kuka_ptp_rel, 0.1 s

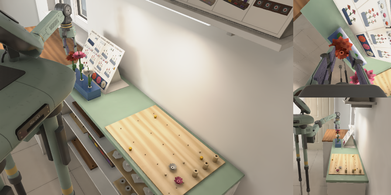R joints -51 109 78 52 76 110 154, 800 229 220, -1 -8 -100, 33 -94 7, 37. Torso joints 612. Base. Camera -362 -563 878, 78 19 -59, 29 -95 7

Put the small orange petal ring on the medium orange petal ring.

PTP_REL {A1 -0.17, A2 -0.20, A3 0.03, A4 0.42, A5 0.02, A6 -0.21, A7 -0.19}
GRIP(34.4)
